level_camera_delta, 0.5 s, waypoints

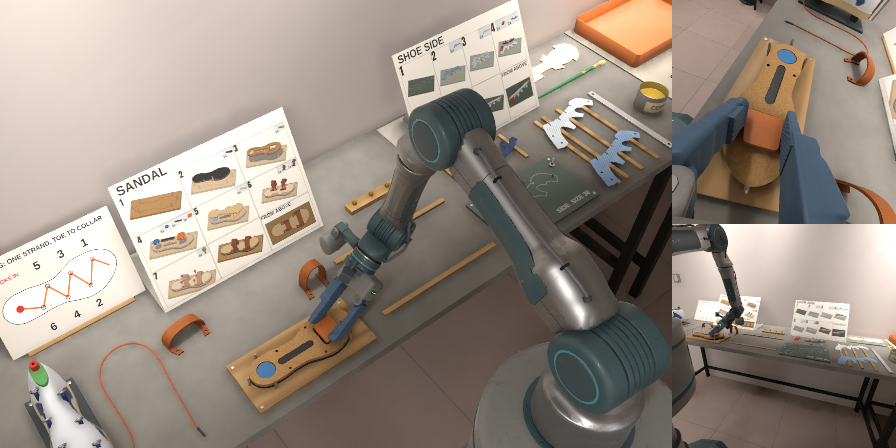R -37 1308 896, -60 67 -45, -63 -5 77, 44. Base. Camera 1354, 0 75 66, 100 0 0

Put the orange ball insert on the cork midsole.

R498500498500501500490 B500500500
